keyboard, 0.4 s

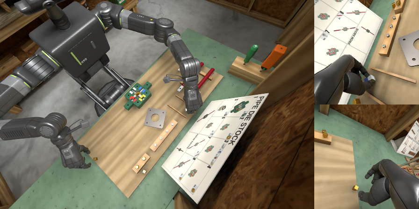R -372 655 46, 0 100 0, 27 0 -96, 22, tips 15 22 125, 15 73 126, 6 44 74, -10 41 66, -22 39 60. L 83 703 281, 0 100 1, -15 -1 99, 0, tips 15 -38 124, 16 -60 125, 7 -44 70, -9 -40 62, -21 -39 56. Base. Camera 742, -9 91 40, 99 10 0

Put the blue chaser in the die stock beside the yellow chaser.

R> x1 L> a43 r42 w21 i3 q8 j1 middle 0 0 -3 ring 0 0 -3 little -1 0 -2
